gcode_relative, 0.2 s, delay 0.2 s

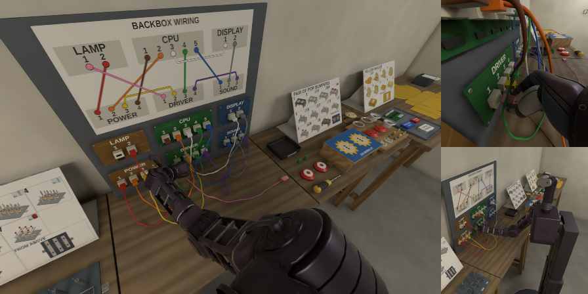R 596 -327 969, 63 -29 -72, -40 -92 1, 7, tips 12 26 104, 13 53 106, 6 38 52, -8 36 47, -18 35 43. Base. Head -47 43. Camera 107 -63 1578, 49 -54 -68, -74 -68 0

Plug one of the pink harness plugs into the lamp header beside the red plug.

G91 G1 X1.0 Y0.1 Z0.6 A0.9 B1.1 C0.0 S0.0
M100 (thumb) 0.9 5.7 -1.7
M100 (index) 0.9 -4.5 -2.0
M100 (middle) 0.0 -0.1 1.0
